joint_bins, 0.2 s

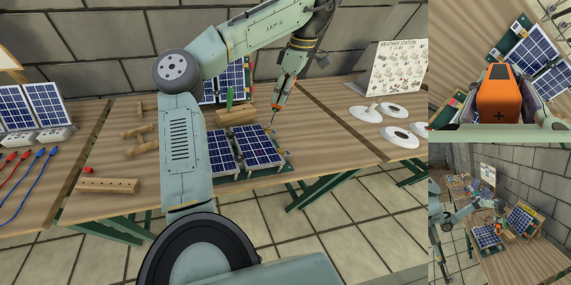R joints -5 115 75 80 -113 -108 -123, 629 -334 1073, 1 0 -100, -66 75 -1, 41. Torso joints 613. Base. Head -11 49. Camera 231 -15 1340, 65 -13 -75, -20 -98 0

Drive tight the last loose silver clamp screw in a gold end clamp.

128 128 128 129 128 128 128 67 128 128 128 128 128 128
